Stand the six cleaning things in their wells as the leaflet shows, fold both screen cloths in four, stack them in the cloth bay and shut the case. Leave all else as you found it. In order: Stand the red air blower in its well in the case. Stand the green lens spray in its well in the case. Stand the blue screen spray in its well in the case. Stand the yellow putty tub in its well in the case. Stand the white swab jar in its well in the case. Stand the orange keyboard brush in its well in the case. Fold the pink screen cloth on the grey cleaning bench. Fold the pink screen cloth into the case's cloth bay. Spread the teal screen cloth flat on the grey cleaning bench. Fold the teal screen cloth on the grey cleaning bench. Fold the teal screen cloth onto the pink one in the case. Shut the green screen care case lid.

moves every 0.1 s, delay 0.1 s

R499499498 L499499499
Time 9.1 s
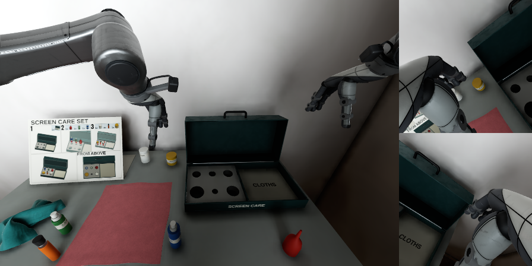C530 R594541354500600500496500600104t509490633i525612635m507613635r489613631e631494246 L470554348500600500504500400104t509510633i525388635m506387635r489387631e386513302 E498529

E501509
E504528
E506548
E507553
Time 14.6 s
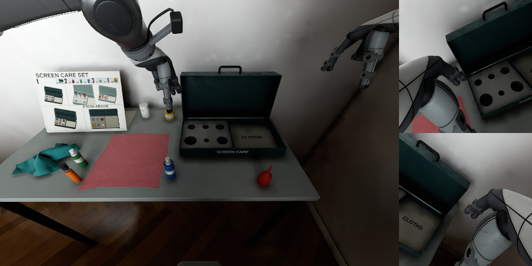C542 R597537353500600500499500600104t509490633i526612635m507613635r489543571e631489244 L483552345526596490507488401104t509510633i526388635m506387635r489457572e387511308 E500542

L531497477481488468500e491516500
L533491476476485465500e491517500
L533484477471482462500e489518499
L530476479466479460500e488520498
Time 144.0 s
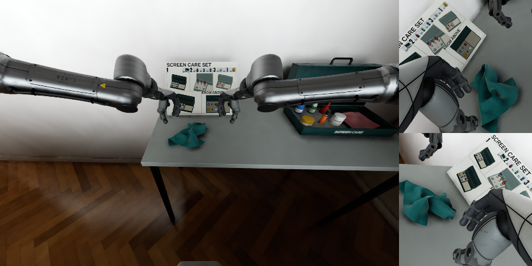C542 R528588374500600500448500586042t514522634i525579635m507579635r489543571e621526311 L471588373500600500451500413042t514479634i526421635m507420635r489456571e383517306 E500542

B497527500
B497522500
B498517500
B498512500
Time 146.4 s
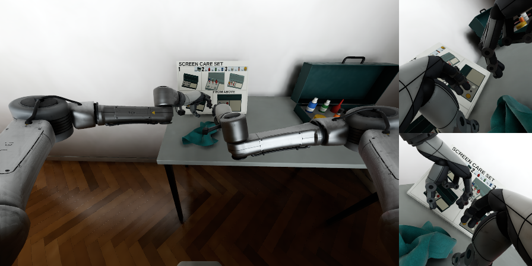C542 R519604385498587550496450587055t513515634i526587635m507587635r489543571e608562322 L506604409539587529430549447055t513485634i526414635m507413635r489456571e403558325 E500542

R499538499e492524499 L503537502
R500531498e495518498 L500532499
R500522498501500500500 L499522498
R500512499 L500512499
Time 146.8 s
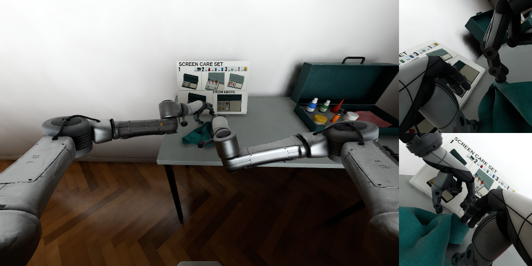C542 R518619386499585553499447585056t513515634i526587635m507587635r489543571e605573322 L509619412544585531431553451055t513485634i526414635m507413635r489456571e407573325 E500542

R500505499500500500500 L500505499
L500502499
Rt499497500 Lt500502500
R500501500t499496500 Lt499503500
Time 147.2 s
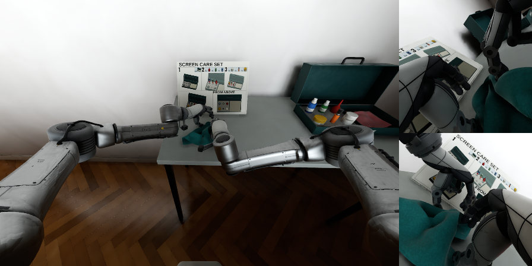C542 R518623386500585553499447585053t513518634i526587635m507587635r489543571e604575322 L509623412544584531431554451053t513482634i526414635m507413635r489456571e408576325 E500542

Rt499495500 Lt499504501
L499501500t499505501
R503501496500498500500t499494500 L494501503
R505501492500495500500t499494501 L488501506t499506500
R508501488500493500500t499493501 L481501510t499507500
R509501485500491500500t499492501 L476501512t499508500
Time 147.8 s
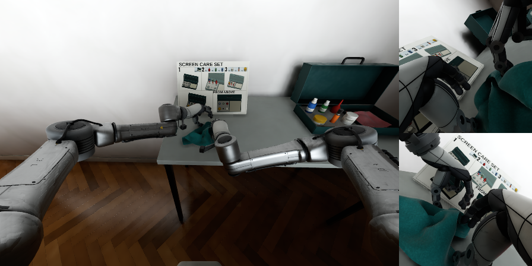C542 R519623385498585553496447585053t513518633i526587635m507587635r489543571e606575321 L507623413544585531431553451052t513482634i526414635m507413635r489456571e408575325 E500542

R510501483500490500500t499491500 L474501513t499508500
R511501483500490500500e523491486 L473501513t499509500
R511502483500490500500t498491500 L473501513
R510502483500490500500 L473501513t498509500
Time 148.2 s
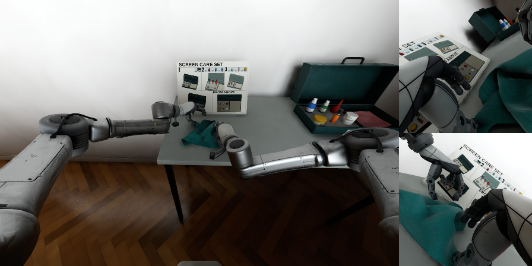C542 R523622379491585553486447583053t513517634i526587635m507587635r489543571e615572316 L497623419544584531431554451053t513483634i526414635m507413635r489456571e405569325 E500542

R510502483499490500500t498491500 L474502513
R511502483499490500500 L474501514t498509501
R511502483500489500500t498490500 L473502514
R510502483500490500500e519492483 L474502513
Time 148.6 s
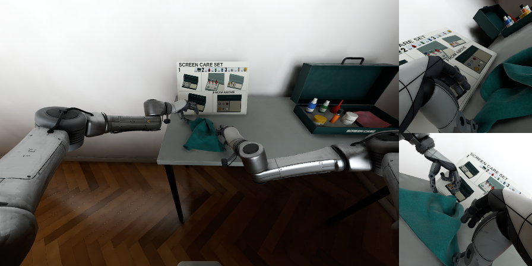C542 R526623372484585551474447581054t513517634i526587635m507587635r489543571e624569309 L487623424544584531431554451054t513484634i526414635m507413635r489456571e405565326 E500542

R509502485500491500500t498490500 L477502511
R506500489500493500500t498489500 L482501509t498510500
R504491493 L489491505
R502479497499498500500 L495480500500499501500
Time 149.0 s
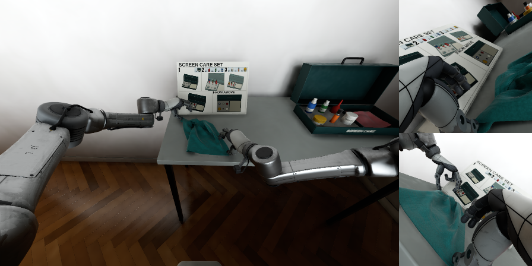C542 R530622367478585549464447577055t513516634i526587635m507587635r489543571e631566303 L478622429544585531431553451055t513484635i526414635m507413635r489456571e407563327 E500542

R500467501497499499500t499496500e503469502 L498467489498497503500t499505499
R500460503494499498500t501506500e500457505 L498459476496495505500t501495499
R501463505491498495500t501508500 L497462461494492508500t501492500
R502470508488498494500t501507500 L496470452491490510500
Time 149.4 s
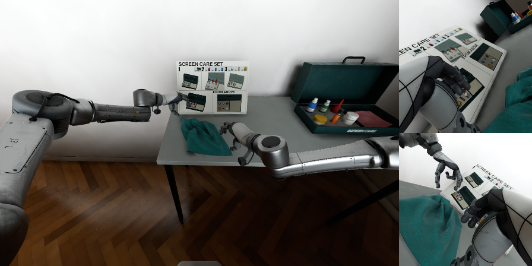C542 R530611366478587544462451578063t512508634i526587635m507587635r489543571e633554302 L476611425539587530431549447062t512492634i526414635m507413635r489456571e399551324 E500542

R503474510487498493500 L497475449490489511500
R503475510486498493500 L497476449489489511500
R503475510486498493500 L497477448488489511500
R503475509487498493500 L496476448487488510500
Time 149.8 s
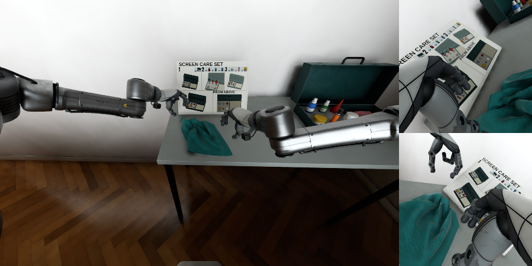C542 R532601370486595527455469584056t513514634i526587635m507587635r489543571e630534304 L475600405522595523435532431056t513485634i526414635m507413635r489456571e389531316 E500542

R503475509487498492500e475446504 L496477448487488510500e516432482
R502476509487498492500e471446504 L496478450487489510500
R502479508489498493500e472455503 L495480457488490508500
R502484506491499495500e476467502 L496485467490492506500e515464487
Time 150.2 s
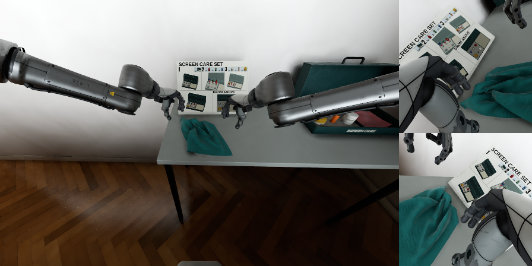C542 R533591374495600508450491586056t513514634i526587635m507587635r489543571e621513305 L473591384506599509445511417056t513485634i526414635m507413635r489456571e391506308 E500542

R501491503495500497500e485481502 L498492481494496504500e509482494
hold
hold
R500500499
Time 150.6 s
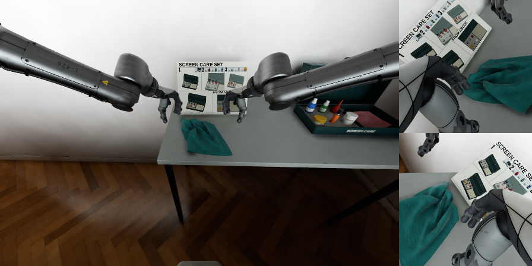C542 R534587375500600500449500586056t513514634i526587635m507587635r489543571e615504305 L471587374500600501451501413056t513485634i526414635m507413635r489456571e394497304 E500542

R500499498
hold
hold
R500499498 L500499499
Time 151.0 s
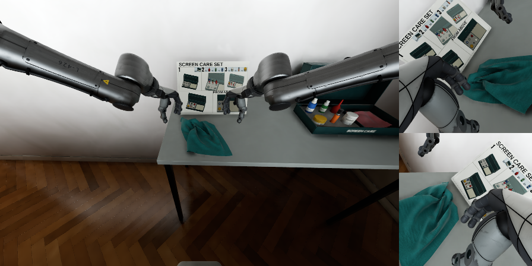C542 R534587375500600500449500586056t513514634i526587635m507587635r489543571e615504305 L471587374500600500450500413056t513485634i526414635m507413635r489456571e395496304 E500542

hold
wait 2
R495503505503497502500 L502503501503503498500
R490507513506495503500 L505507504505506496500
R486512521508492505500 L508512507508509495500
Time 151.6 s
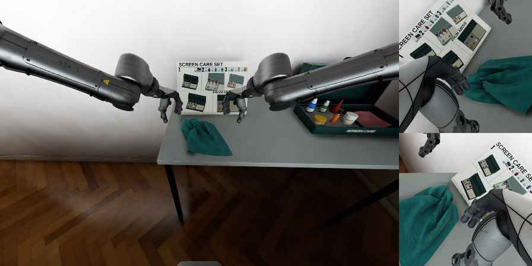C542 R533587376499600502448498585056t513514634i526587635m507587635r489543571e615505306 L472587375501600502449502414056t513485634i526414635m507413635r489456571e394498304 E500542

R483514526510490507500 L510515509510512493500
R482516527511489508500 L510516509510513491500
R481516526511489509500 L510516509510513491500
R481515526510489510500 L510516509510513490500
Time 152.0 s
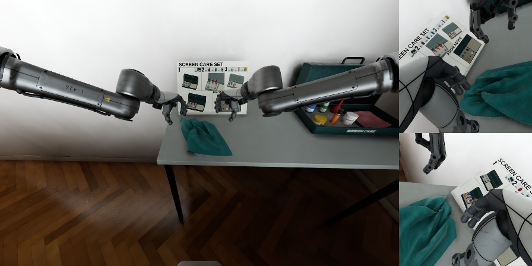C542 R526593386490599513438483577056t513514634i526587635m507587635r489543571e616517312 L476593379511599513437517424056t513485634i526414635m507413635r489456571e386513308 E500542

R482515527510489510500 L510516509509513490500
R483516528510489510500 L510516509509513489500
R483517528510489510500 L510517510509513489500
R483520527509490511500 L509520510508513489500
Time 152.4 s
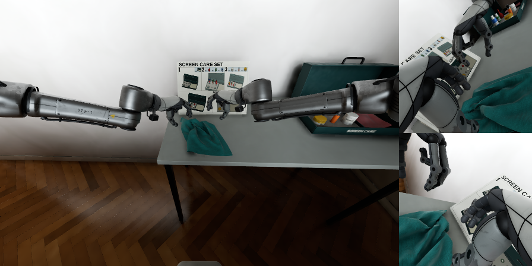C542 R518599398474594523430465563056t513514634i526587635m507587635r489543571e615536318 L481599384527594522428535440056t513485634i526414635m507413635r489456571e380534310 E500542

R484524525508491510500 L509524509506512489500
R490532516505494507500 L506532506504508492500
R496538506 L504539502
R500535500 L505536499
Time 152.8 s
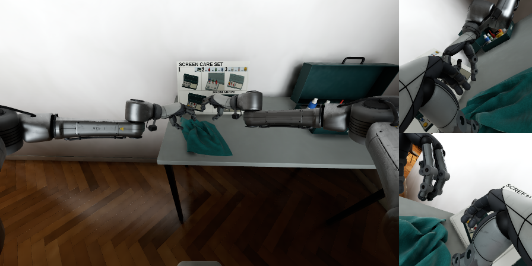C542 R511610408460587528428452550056t513514634i526587635m507587635r489543571e610556322 L485610387542587525425549455056t513485634i526414635m507413635r489456571e380557310 E500542

R500527498501500501500 L506527498
R500518498 L506517498
R500511499 L504511499
R500504499 L503504499
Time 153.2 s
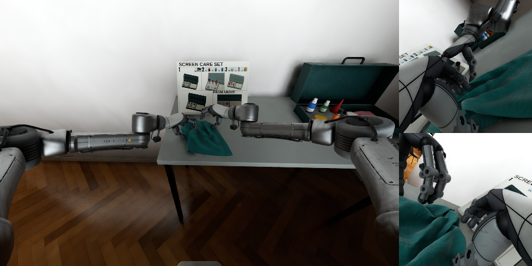C542 R511622408459587528429450549056t513514634i526587635m507587635r489543571e608568321 L487622388543587525425550456056t513485634i526414635m507413635r489456571e382569310 E500542

R500502499
L501502499
hold
Rt500497500 Lt499504500
L500498499
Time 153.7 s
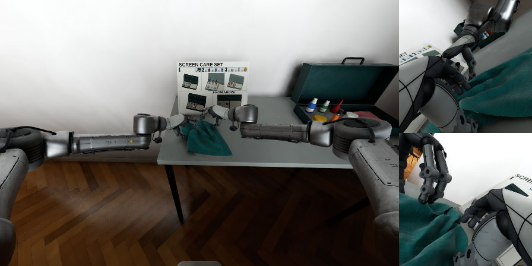C542 R511623409459587528429450549054t513517634i526587635m507587635r489543571e608569322 L488623388543587525425550456053t513483634i526414635m507413635r489456571e382570311 E500542

L501494499t499505500
L503494500
Rt499496501 L505497500t500501500
Rt499495501 L504502500t500499500
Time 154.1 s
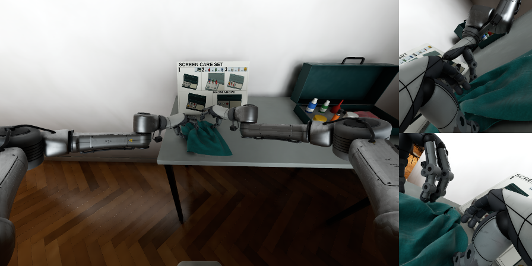C542 R511623409459587528429450549054t513517634i526587635m507587635r489543571e608569322 L488621388543587525425550456057t512487634i526414635m507413635r489456571e382569311 E500542

L502506500t500498500
L500505499
Rt499494500
hold
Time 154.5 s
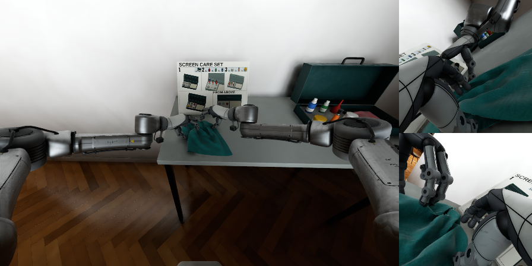C542 R511623409459587528429450549054t513516634i526587635m507587635r489543571e608569322 L489623388543587525425550456053t513483634i526414635m507413635r489456571e383571312 E500542

Lt500503500
R502502499t499494500 L498502499
R512502500500502500500 L490501499t499504500
R524502502500503500500t499493500 L481501498
R531501503500504500500 L476501497t499506500
R532501503500504500500t499492500 L475501497
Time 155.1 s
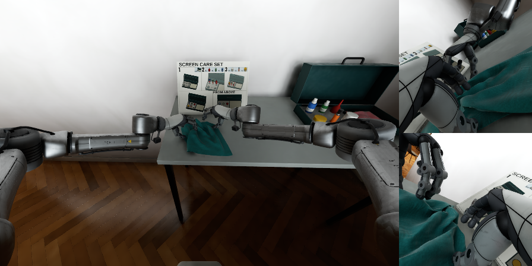C542 R515623409460587529430450551054t513517634i526587635m507587635r489543571e610569320 L485623388543587525425550456052t513482634i526414635m507413635r489456571e381570310 E500542

R532501503500504500500t499492500 L474501497t499507500
R529500503500504500500 L475499497t499507501
R519490501t499493500 L484490498
R508478498500502500500 L494478499t499506501
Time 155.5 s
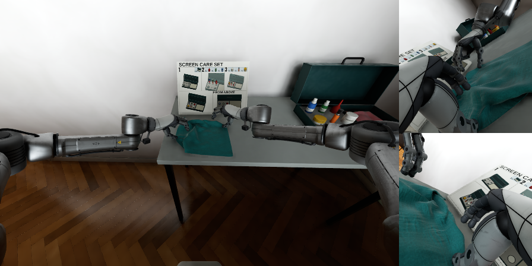C542 R528622411461587531432450554056t513515634i526587635m507587635r489543571e616567316 L475623387543587525425550456054t513484634i526414635m507413635r489456571e375568305 E500542

R502465491498503498500t500499500 L500465497498497503500t500501500
R501460481495505495500t501504500 L501460492496493507500t501497500
R502462473493507492500t501505500 L501462489494489509500t501496499
R502470469491508491500t501504500 L500470488493487510500
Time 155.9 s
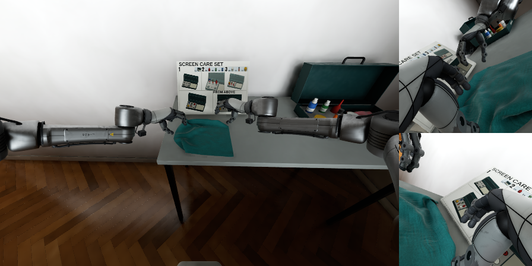C542 R530611408466589530434454559060t512511634i526587635m507587635r489543571e621556314 L474611385538589525426546451058t512488634i526414635m507413635r489456571e374553304 E500542

R502475468490509490500 L500475489492487511500
R503476468489509490500e493437495 L500476491491486511500
R503476467489509490500t500501500e489437494 L501476490490486511500e530430505
R503476467488509491500 L501476489489486510500e535431502
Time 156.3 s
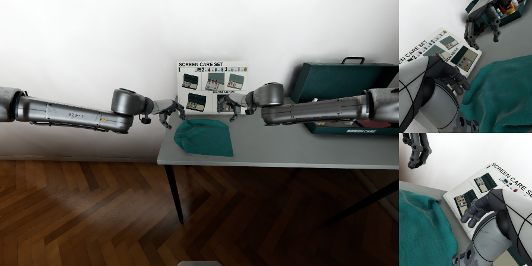C542 R532600395481596522437471572057t513514634i526587635m507587635r489543571e622533311 L473600381521596520432529433056t513485634i526414635m507413635r489456571e378528306 E500542

R503476467488509491500 L500475490489486510500e539433499
R503477469488508492500 L500477490489487509500e539442497
R503480473490507493500 L500480492491489508500e533456496
R502485479492506494500 L500485493493491506500e524472497
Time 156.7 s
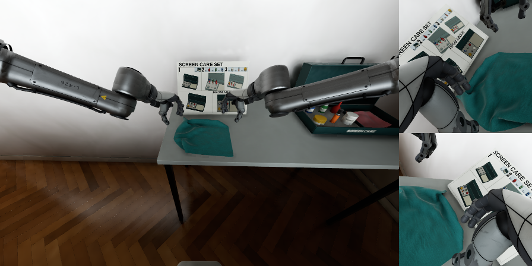C542 R534591382494600508445490583056t513515634i526587635m507587635r489543571e618511307 L472591377506600507444509418056t513485634i526414635m507413635r489456571e391503305 E500542

R500491488495503496500 L501491495495495504500e514486500
R498496495497501498500 Le507495502
hold
hold
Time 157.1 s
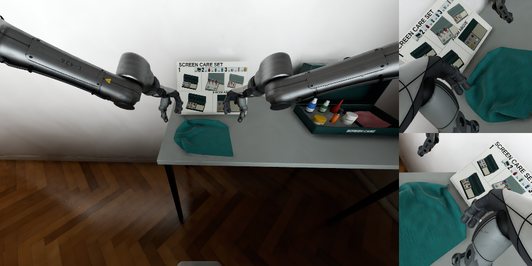C542 R535587376500600500449500586056t513515634i526587635m507587635r489543571e615503305 L472587375500600500451500413056t513485634i526414635m507413635r489456571e397495304 E500542

hold
hold
hold
L501500499
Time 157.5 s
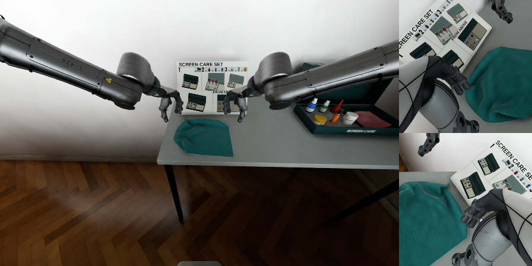C542 R535587376500600500449500586056t513515634i526587635m507587635r489543571e615503305 L472587375500600500451500413056t513485634i526414635m507413635r489456571e397495304 E500542

hold
hold
hold
R499508504500505500500 L501508504500496500500
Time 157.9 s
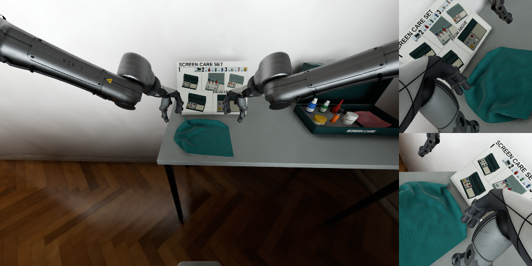C542 R535587376500600500449500586056t513515634i526587635m507587635r489543571e615503305 L472587375500600500451500413056t513485634i526414635m507413635r489456571e397495304 E500542

R499519509500510500500 L501519510500491500500
R498530515500515500500 L502530517500487500500
R497535519501518500500 L502535521501485499500e511532526
R497538519501519500500 L502538521501483500500
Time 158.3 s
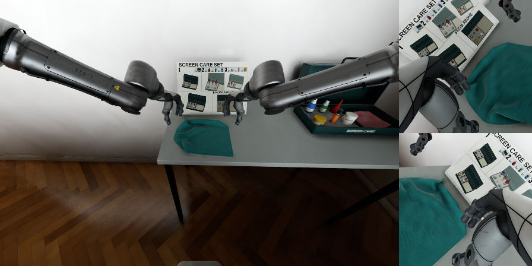C542 R534594380500600499460501592056t513515634i526587635m507587635r489543571e613509310 L473594380500600500461499408056t513485634i526414635m507413635r489456571e399501310 E500542

R497537518501519500500 L502537520501483500500
R497537518501519500500e478529525 L503537520501483500500
R497538517501519500500e476530524 L502538520501483500500
R497540514501515500500e481532520 L502540516501487500500
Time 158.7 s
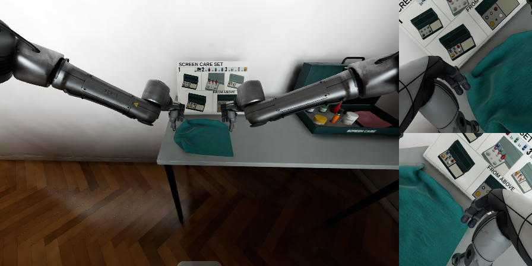C542 R533610388500600499487501599056t513515634i526587635m507587635r489543571e606520319 L474610388500600500484500401056t513485634i526414635m507413635r489456571e404514320 E500542

R498540509501510500500e485533516 L501540510500492500500
R500530503e491525510 L500530504500496500500
R500517500 L500517500
R500506498 L500506498
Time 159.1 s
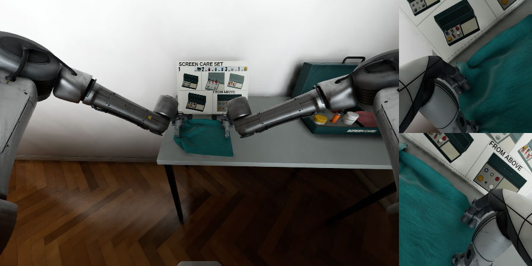C542 R532625392500600500503500600056t513515634i526587635m507587635r489543571e600532325 L474626393500600499497499400056t513485634i526414635m507413635r489456571e410526325 E500542

R500502498500500500500
hold
hold
Rm500500501 Lm500500501
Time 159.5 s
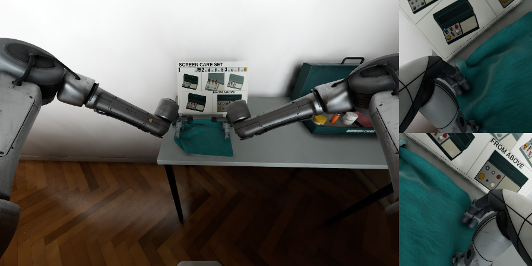C542 R532627393500600500503500600055t513515634i526587635m507587635r489543571e600533327 L474627394500600501498501400056t513485634i526413635m507413635r489456571e410528327 E500542

hold
Rt500502500i500498500m500499500 Lt500498501i500501501m500501501
Rt501505500i500495500m500496500 Lt501495500i500505500m500504500
Lt501495500
Ri500495500m500496500 Lt501495500i500505500m500505500
Rt501504500i500496500m500496500 Lt501496500i500505500m500504500
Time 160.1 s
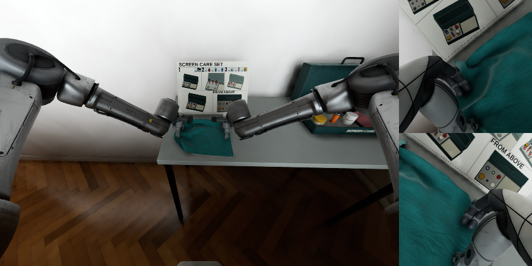C542 R532627393500600500503500600050t513517634i526583635m507583635r489543571e600533327 L474627394500600501498501400049t513482634i526417635m507416635r489456571e410528327 E500542

Rt501504500i500496500m500496500 Li500505500m500504500
Ri500496500m500496500 Lt501496500i500505500m500504500
Rt501504500i500496500m500496500 Li500505500m500504500
Rt501504500i500496500m500496500 Lt501496500i500505500m500504500
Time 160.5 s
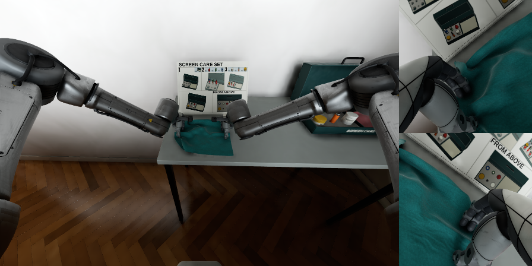C542 R532627393500600500503500600043t514520634i526579635m507579635r489543571e600533326 L474627394500600501498501400041t514479634i526421635m507421635r489456571e410528327 E500542

Rt501504500i500496500 Lt501496500i500505500m500504500
Rt501504500i500496500m500496500 Li500505500m500504500
Rt501504500i500496500 Lt501496500i500505500m500504500
Rt501504500i500496500m500496500 Li500505500m500504500
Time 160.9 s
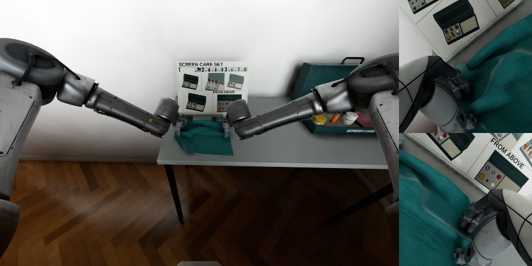C542 R532627393500600500503500600035t514523634i526574635m507574635r489543571e600533327 L474627394500600501498501400032t514475634i526426635m507426635r489456571e410528327 E500542

Rt501504500i500496500m500496500 Lt501496500i500505500m500504500
Rt501504500i500496500 Lt501496500i500505500m500504500
Rt501504500i500496500m500496500 Li500505500m500504500
Rt501504500i500496500 Lt501496500i499505500m500504500
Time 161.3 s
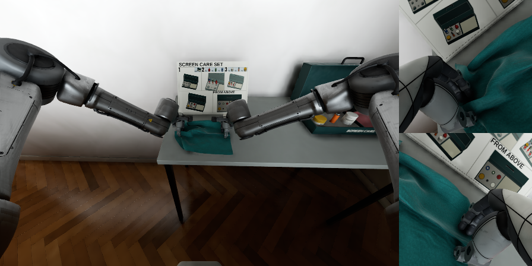C542 R532627393500600500503500600027t515526634i526569635m507569635r489543571e600533327 L474627394500600500498500400023t515471634i526431635m507431635r489456571e410528327 E500542

Rt501505500i500496500m500496500 L500503499500500500500t501496500i499505500m500504500
R500502499i500496500m500496500 Lt501496500i500505500m500504500
Rt501505500i500496500 Lt501496500i500505500m500504500
R500502499t501505500i500496500m500496500 Lt501496500i500505500m500504500
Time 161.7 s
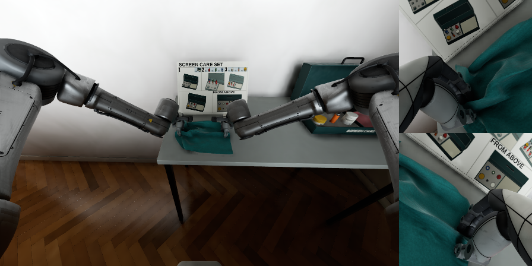C542 R532627393500600500503500600018t515530634i526564635m507565635r489543571e600533327 L474627394500600501498501400014t516467634i525438635m507436635r489456571e410528327 E500542

Ri500495500 Lt501496500i500505500m500504500
Rt501505500i500495500m500496500 Lt501495500i500505500m500504500
Rt501505500i500495500m500496500 Li500505500m500504501
Ri500495500 Lt501495500i500505499m500504500
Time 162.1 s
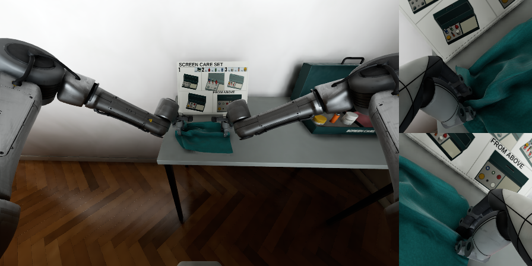C542 R532627393500600500503500600009t516535634i526559635m507561635r489543571e600533327 L474627394500600500498500400005t516464634i526444636m507442635r489456571e410528327 E500542

Rt501505500i500495499m500496500 L499503499t501494500m500505500
Rt501505500i500495499m500496500 Lt500498500m500505500
Rt501506500m500496500 Lt501496499i499501500m500501500
Rt501506500m500496500 Lt502481494i497508497m499507496r500500499
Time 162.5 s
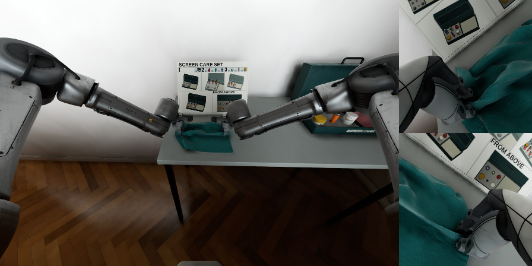C542 R532627393500600500503500600000t517539635i526554635m507556635r489543571e600533327 L474627394500600500498500400001t516463635i526447635m507445636r489456571e410528327 E500542

Rt501508498i498497499m500497499 Lt504466486i495515494m499513492r500500497
Rt503524490i496489495m499490494r500501498 Lt506458478i493520490m498519488
Rt505538481i493482491m498483489r500500497 Lt505460478r500500497
Rt506542478i492480490m498481488r500500497 Lt505461479i491518491m501516490r500500497
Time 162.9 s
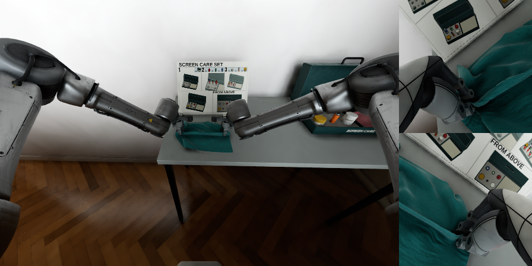C542 R532627393500600500503500600000t517540635i526553635m507554635r489543571e600533327 L474627394500600500498500400000t517458634i528448635m504448634r489456569e410528327 E500542

Rt505541478r500500497 Lt505461479i492519490m499517489r500500497
Rt505540478i492481490r500500497 Lt505461479i492520490r500500497
Rt505540478r500500497 Lt505461479r500499497
Rt505540478i492480490r500501497 Lt505461479m498518489r500499497
